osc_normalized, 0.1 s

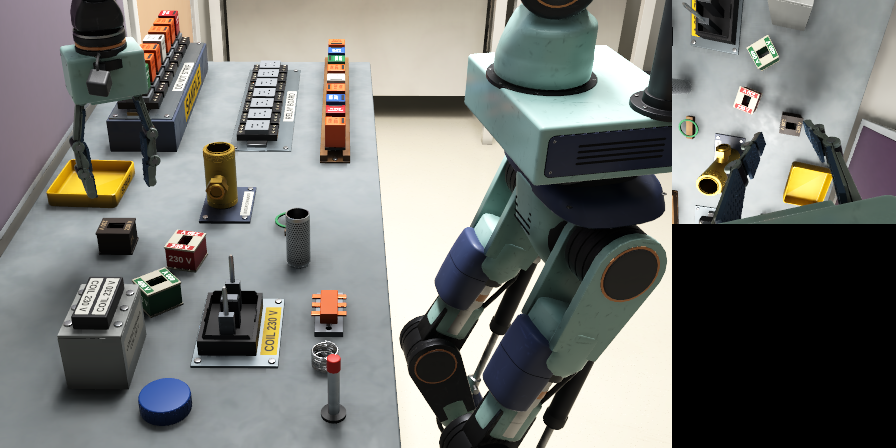R 612 -41 910, 0 0 -100, 97 24 0, 68. Base. Camera 527 1031 1451, -17 -84 -51, -98 20 0

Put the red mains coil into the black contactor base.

[-0.044, 0.028, 0.028, 0.001, 0.004, 0.112, 0.01, 0.000, 0.000, 0.000]
